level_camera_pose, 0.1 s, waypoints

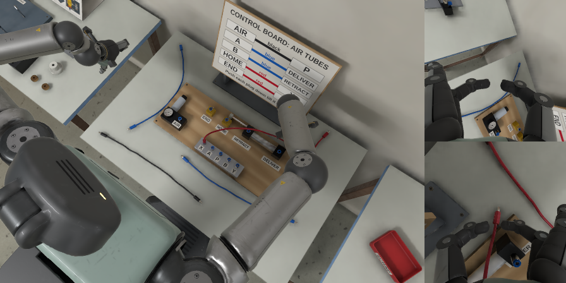R 308 1143 358, 26 96 -7, 24 -14 -96, 18, tips 0 -19 129, 23 102 129, 0 17 130, -23 102 129. L -358 940 644, 8 82 57, 84 -36 40, 17, tips 0 18 129, 23 -95 135, 0 -16 131, -23 -95 135. Base. Camera 1182, -1 95 30, 100 1 0
R577786340526596493524486404018t500500500i500500500m500500500r500500500 L410735411508582557584464540017t500500500i500500500m500500500r500500500 B500500500

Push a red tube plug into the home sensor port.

R577791338525597494525487404018m500501500 L411735411508582557584464540017i500496496r500496496 B499500500
